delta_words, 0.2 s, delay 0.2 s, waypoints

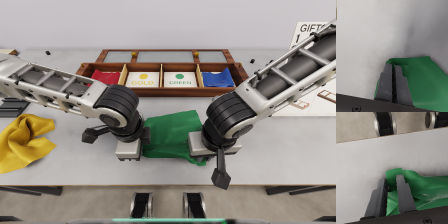R 104 388 133, 0 100 1, -100 0 -9, 16. L -89 390 155, 0 100 0, 0 0 100, 3. Base. Head 0 52. Camera 408, 0 79 61, 100 0 0

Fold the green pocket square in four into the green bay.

R right 16 open 3 L up 1 away 1 close 1 B500500500 E500501
